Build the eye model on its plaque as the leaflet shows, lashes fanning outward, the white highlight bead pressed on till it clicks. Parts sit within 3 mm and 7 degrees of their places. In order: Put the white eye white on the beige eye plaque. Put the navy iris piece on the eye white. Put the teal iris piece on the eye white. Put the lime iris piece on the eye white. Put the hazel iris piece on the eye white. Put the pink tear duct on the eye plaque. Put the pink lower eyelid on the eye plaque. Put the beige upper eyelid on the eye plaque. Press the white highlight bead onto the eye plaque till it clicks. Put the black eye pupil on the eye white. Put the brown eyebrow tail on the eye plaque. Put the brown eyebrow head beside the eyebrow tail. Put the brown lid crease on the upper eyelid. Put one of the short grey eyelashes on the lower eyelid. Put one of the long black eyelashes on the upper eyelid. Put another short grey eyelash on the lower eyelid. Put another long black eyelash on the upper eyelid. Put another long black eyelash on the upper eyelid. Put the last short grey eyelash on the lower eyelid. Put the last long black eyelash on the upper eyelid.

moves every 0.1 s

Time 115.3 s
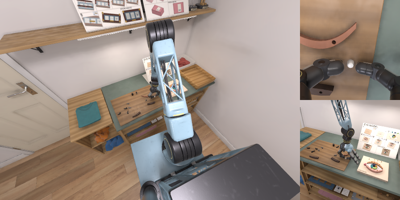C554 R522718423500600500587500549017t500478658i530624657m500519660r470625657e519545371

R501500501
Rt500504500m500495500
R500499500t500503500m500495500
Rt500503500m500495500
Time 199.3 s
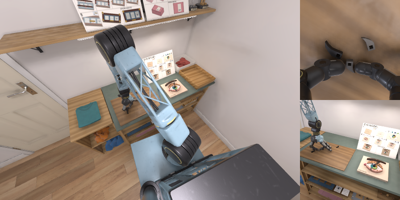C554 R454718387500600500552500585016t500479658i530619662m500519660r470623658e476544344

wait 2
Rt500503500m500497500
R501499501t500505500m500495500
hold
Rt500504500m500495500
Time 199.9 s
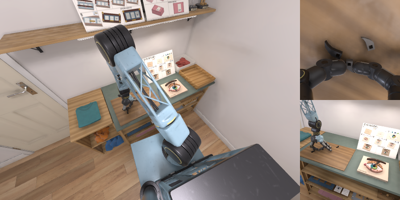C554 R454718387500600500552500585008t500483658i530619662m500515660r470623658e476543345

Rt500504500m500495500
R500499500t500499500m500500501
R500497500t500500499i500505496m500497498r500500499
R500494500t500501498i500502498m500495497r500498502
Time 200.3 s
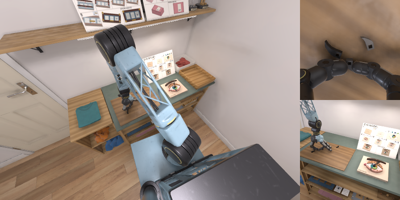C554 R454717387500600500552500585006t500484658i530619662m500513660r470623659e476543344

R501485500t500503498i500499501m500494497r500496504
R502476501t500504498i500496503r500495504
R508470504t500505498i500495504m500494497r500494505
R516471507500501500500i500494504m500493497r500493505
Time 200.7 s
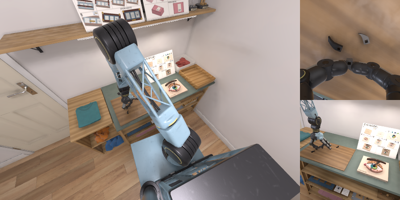C554 R455709387500600500552500585005t500484658i530616665m500512660r470616664e479537340

R530478513i500493505r500493505
R541487518500501500500t500505497i500494504m500492496r500494504
R552495523500501500500i500493504r500493504
R557499525500502500500
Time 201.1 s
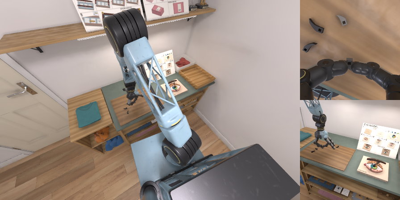C554 R470703394500600500554500584005t500484658i530608670m500512660r470608670e490532343

R560500525i500495503r500494503
R560500526500502499500i500494503r500494503
R561500527r500494503
R561500526500502500500i500496502r500494503
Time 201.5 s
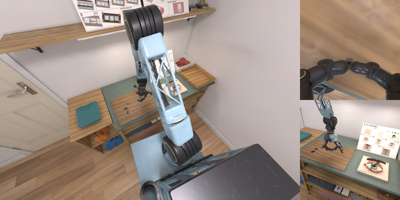C554 R494703404500600500555500583005t500484658i530600674m500512660r470600674e504531352

R561500526i500496502r500495502
R560500526500502500500
R559500526
R560500526500501499500
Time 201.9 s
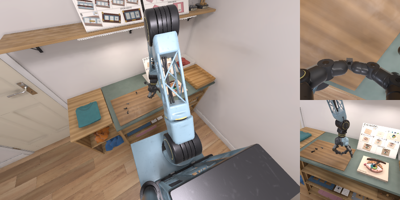C554 R516703413500600500557501582005t500484658i530597676m500512660r470595676e520533359

R561499526501501499500
R560500526501502499500i500498500r500499500
R560500526
R560500526500502500500
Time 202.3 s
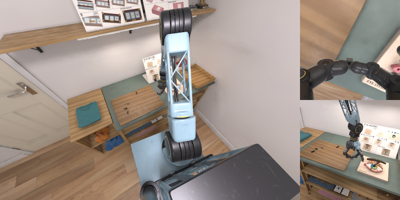C554 R543703425500600500559500581005t500484658i530595676m500512660r470594676e534535365

R560500526
R560500526501502500500
R560500525
R560499526
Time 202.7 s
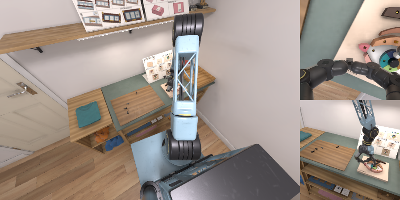C554 R567703436500600500561500580005t500484658i530595676m500512660r470594676e548540370

R557500524500501500500
R553501523500502500500
R544502519
R533503514501501499500
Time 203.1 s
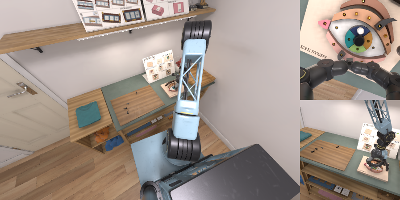C554 R589703445500600500562501578005t500484658i530595676m500512660r470594676e560547375

R519505508
R509506504
R503505501
hold
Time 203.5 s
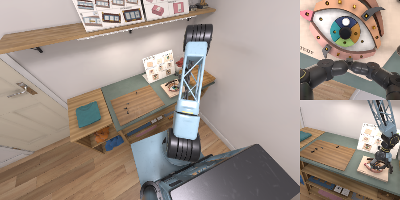C554 R594705447500600500562500578005t500484658i530595676m500512660r470594676e563550376

hold
hold
hold
hold
R500500500499500500500
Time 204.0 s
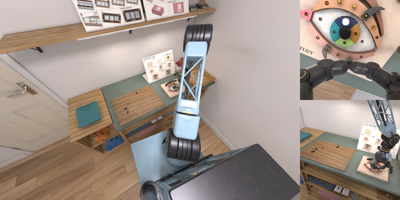C554 R594705447500600500562499578005t500484658i530595676m500512660r470594676e563550376

R501502500499499500500
R501503501
R501504500499499500500
R501504500
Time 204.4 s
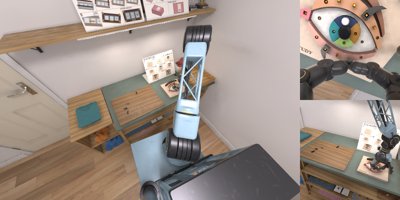C554 R594707447500600499561501579005t500484658i530595676m500512660r470594676e563551377

R500505500
R500505500
R500504499
R500505500
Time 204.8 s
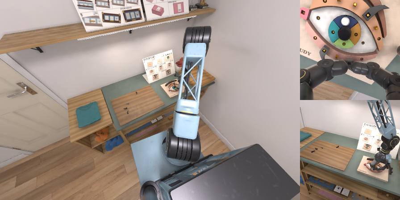C554 R594708447500600499561501579005t500484658i530595676m500512660r470594676e563553378

R500505500
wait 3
Rt500504498m500494497
Rt500501499m500498499
Rt500499500m500501500
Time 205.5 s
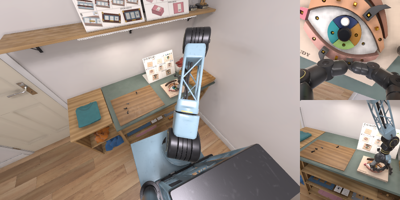C554 R594710447500600499561501579005t500484658i530595676m500512660r470594676e563553379

hold
Rt500499500m500502500
Rt500497500i500511495m500504500r500511495
Rt500496500i500517491m500505500r500520489
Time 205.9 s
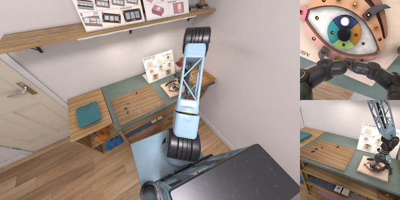C554 R594710447500600499561501579008t500483658i530597675m500514660r470596675e563553379

Ri500517490r500517490
Ri500516489r500515490
Ri500513491r500511492
Ri500510493r500509493
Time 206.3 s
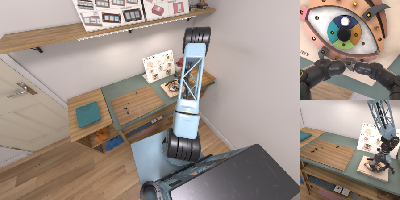C554 R594710447500600499561501579015t500480658i530619662m500518660r470618662e563553379

R500496499i500505495r500507495
R498493498i500502498
R492490496i500503497
R484492491500501500500i500503497
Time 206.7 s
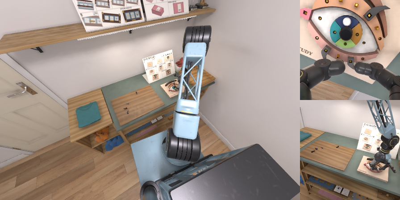C554 R593707446500600499561501579015t500479658i530621660m500518660r470625657e562551377

R472494485500503500500i500505496
R462497479500504500500
R451499474500505500500i500504497
R446500470500506500500i500501499
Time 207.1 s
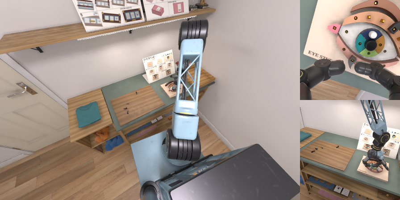C554 R582706440500600499564500577015t500479658i530625657m500518660r470625657e554545374

R443500468500506500500
R443500468500506500500
R443500469500506500500
R443500469499505500500i500502498
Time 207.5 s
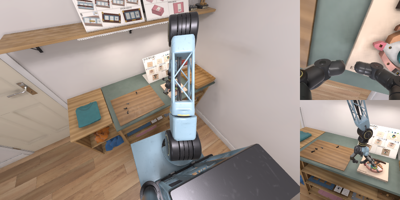C554 R556706426501600500572499570015t500479658i530623659m500518660r470625657e539538368

R443499469499505501500
R443500468499506501500
R444500468500506500500i500503497
R443500468500506500500
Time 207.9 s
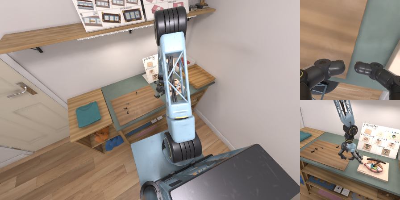C554 R533706413500600500577500564015t500479658i530622659m500518660r470625657e524534362

R443500469500505500500
R443500469499505501500
R443500469499506500500
R443500468500506500500
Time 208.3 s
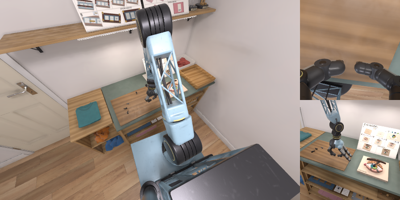C554 R511706401500600500582500557015t500479658i530622659m500518660r470625657e509531354

R443500468500506500500
R444500469500505501500
R444500469500505501500
R443500468500506500500e466500473
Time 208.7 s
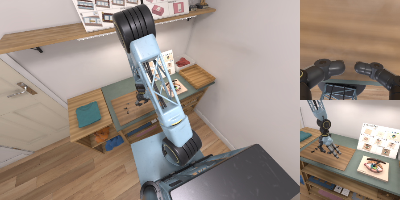C554 R488706388500600500586500551015t500479658i530622659m500518660r470625657e493530343

R443499468500506500500e464501470
R444500469500505500500
R447500471500505501500
R452501474500505500500
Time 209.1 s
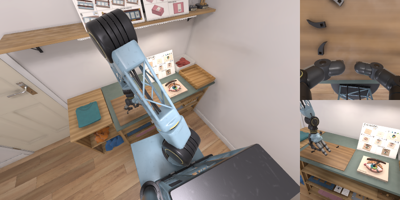C554 R465706376500600500590499544015t500479658i530622659m500518660r470625657e479531331

R463504480499504500500
R473508485
R486510492500501501500
R494509497
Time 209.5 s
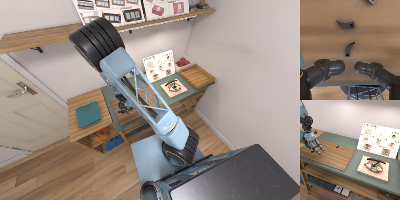C554 R453709369501600500592499540015t500479658i530622659m500518660r470625657e470534324

hold
R500502500
hold
hold
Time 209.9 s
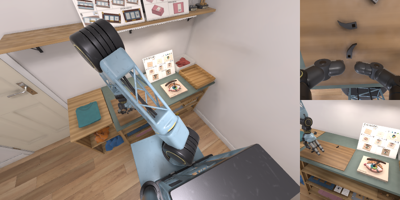C554 R453710369500600500592500540015t500479658i530622659m500518660r470625657e470535326

hold
R500501500
R499504500
R499509500
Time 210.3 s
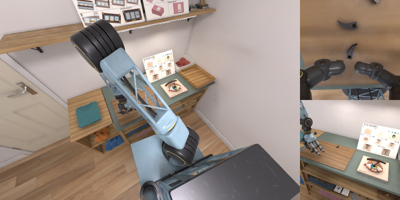C554 R453711369500600500592500540015t500479658i530622659m500518660r470625657e470536326

R499513500
R500515501
R500515500
R500511500
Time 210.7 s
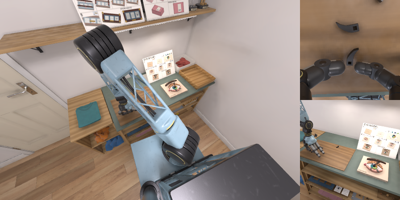C554 R453717369500600500592500540015t500479658i530622659m500518660r470625657e468540330

R500506500
R500502500
hold
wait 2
R501500500t500504500i500502498m500496500
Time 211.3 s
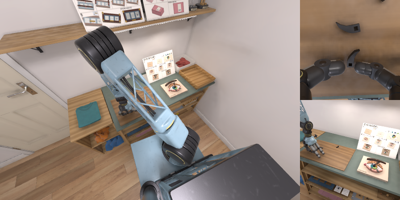C554 R452718369500600500592500540015t500479658i530622659m500518660r470625657e467541331

R502500501t500505500m500495500
Rt500505500m500495500
Rt500504500i500503497m500495500
R500499499t500499500m500499500
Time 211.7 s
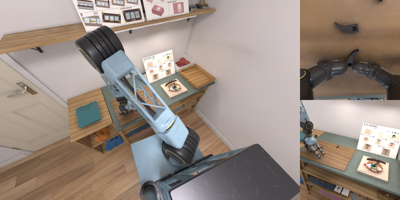C554 R453718369500600500592500540006t500484658i530621660m500514661r470625657e468541331

R500498499t500500499i500502498m500496498r500499501
R500497500t500501498i500499500m500495496r500496504
R500493501t500503498i500498502m500495497r500494505
R500484501i500497502m500495498r500493506
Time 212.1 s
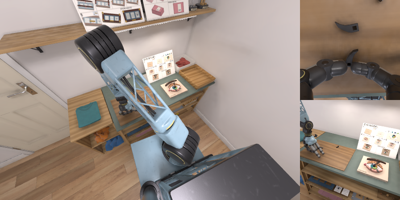C554 R453717369500600500592500540005t500483658i530617664m500511659r470621660e468540330

R502475501t500504498i500497502r500492506
R507471505t500505498i500496503m500494497r500492506
R515472511i500498501m500493497r500493505
R527480521500499500500i500499501m500493496r500492505
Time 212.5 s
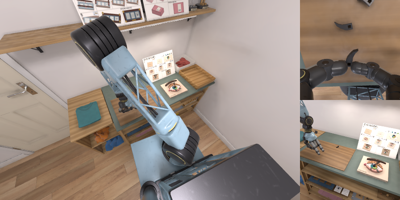C554 R456706371500600500592500540005t500484658i530609669m500511660r470612667e473532325

R537489529t500505497r500492505
R546496535499498500500i500501499m500492496r500493504
R550499538r500493504
R553500540500498499500
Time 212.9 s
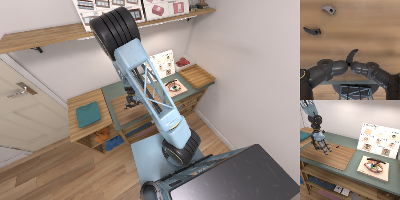C554 R473703384500600500591501542005t500484658i530605672m500511660r470603673e484530335

R553500540i500503498r500495502
R553500540500498500500
R553500540r500497501
R554500540501499500500r500496502
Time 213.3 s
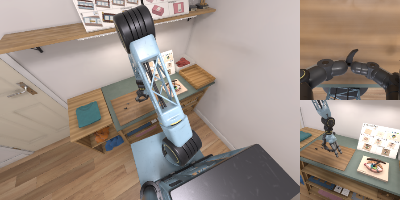C554 R494703400500600499590501544005t500484658i530604673m500511660r470598675e497532347

R553500540501498499500
R553500540
R553500541500499500500
R553500539500499500500
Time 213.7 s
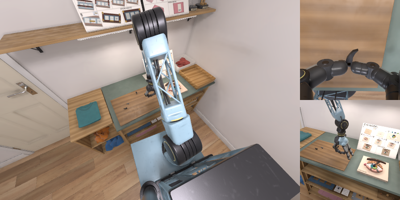C554 R515703416500600500589500546005t500484658i530605672m500511660r470594677e509535358

R553500540501498500500
R553500540501498500500
R553500540
R553500540500499500500
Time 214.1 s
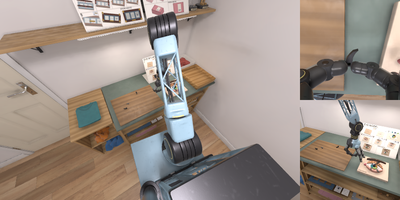C554 R537703433500600500588500548005t500484658i530605672m500511660r470594677e522540367

R552500539500498500500
R553500540
R553500539501498499500
R551500538
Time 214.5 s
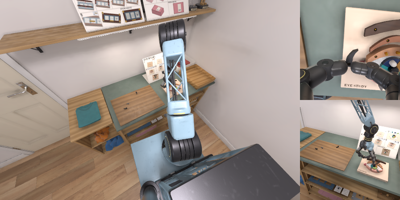C554 R558703449500600499587500550005t500484658i530605672m500511660r470594677e534548376

R547500536501498500500
R539501529
R529503522
R516505513
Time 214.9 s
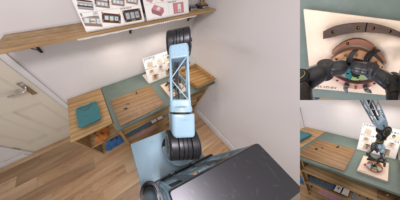C554 R574704461500600499586501552005t500484658i530605672m500511660r470594677e544556382

R508507506
R503505502
hold
hold
